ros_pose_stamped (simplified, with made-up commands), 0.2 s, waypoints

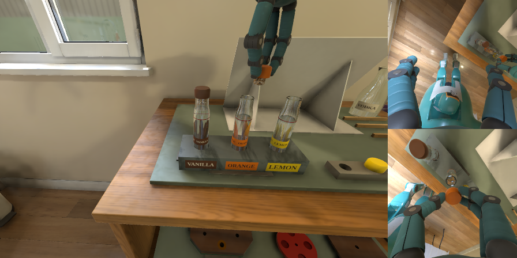R 393 -278 233, 0 -1 -100, 33 -94 1, 21, tips 0 -19 145, 12 19 146, -12 19 146. L 439 -22 428, 1 0 -100, 0 -100 0, 126, tips 0 75 145, 12 -74 147, -12 -74 147. Base. Head -27 31. Camera 188 -41 280, 76 -39 -52, -45 -89 0
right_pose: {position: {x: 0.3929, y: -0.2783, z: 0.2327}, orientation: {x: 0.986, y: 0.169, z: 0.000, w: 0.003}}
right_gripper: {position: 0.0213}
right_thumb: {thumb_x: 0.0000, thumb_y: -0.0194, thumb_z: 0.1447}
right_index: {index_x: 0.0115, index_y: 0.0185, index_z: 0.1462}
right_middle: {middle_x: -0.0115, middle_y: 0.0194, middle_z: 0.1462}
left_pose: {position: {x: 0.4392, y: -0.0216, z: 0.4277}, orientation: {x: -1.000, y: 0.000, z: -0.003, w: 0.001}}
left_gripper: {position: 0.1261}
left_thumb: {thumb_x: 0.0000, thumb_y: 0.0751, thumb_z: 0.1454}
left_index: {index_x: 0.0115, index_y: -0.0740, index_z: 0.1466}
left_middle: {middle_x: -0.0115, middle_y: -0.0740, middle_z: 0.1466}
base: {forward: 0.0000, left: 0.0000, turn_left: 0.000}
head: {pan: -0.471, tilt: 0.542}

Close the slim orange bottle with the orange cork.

right_pose: {position: {x: 0.3979, y: -0.2752, z: 0.2247}, orientation: {x: 0.986, y: 0.169, z: 0.000, w: 0.003}}
right_gripper: {position: 0.0065}
right_thumb: {thumb_x: 0.0000, thumb_y: 0.0070, thumb_z: 0.1321}
right_index: {index_x: 0.0115, index_y: -0.0022, index_z: 0.1374}
right_middle: {middle_x: -0.0115, middle_y: -0.0024, middle_z: 0.1375}
left_pose: {position: {x: 0.4393, y: -0.0216, z: 0.4276}, orientation: {x: -1.000, y: 0.000, z: -0.003, w: 0.001}}
base: {forward: 0.0001, left: 0.0000, turn_left: 0.000}
